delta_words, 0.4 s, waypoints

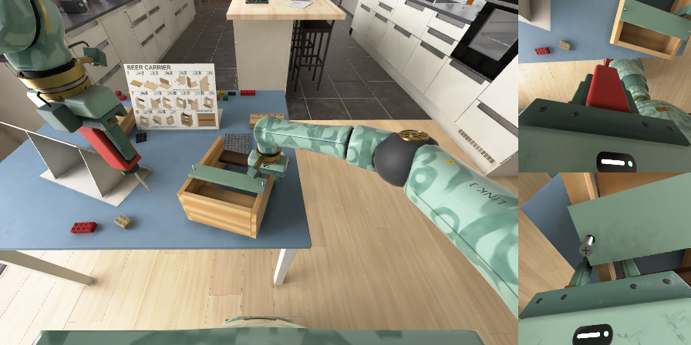R 25 523 387, -1 100 -6, -96 1 27, 45. L -273 258 273, 2 100 1, 96 -2 -26, 42. Base. Head 0 50. Camera 635, 0 77 64, 100 0 0

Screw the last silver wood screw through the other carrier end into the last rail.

R up 1 close 45 L up 1 close 10 B500500500
